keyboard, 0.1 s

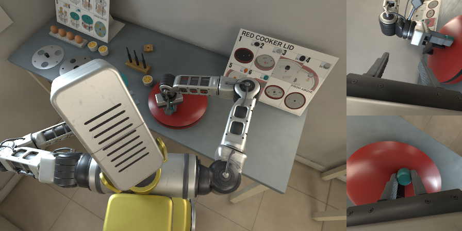R -39 881 488, 0 100 0, -97 0 -22, 31. L -185 755 474, 89 -10 45, 9 100 4, 68. Base. Camera 957, -2 89 46, 100 3 0

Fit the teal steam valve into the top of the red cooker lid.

R> f1 e12 x4
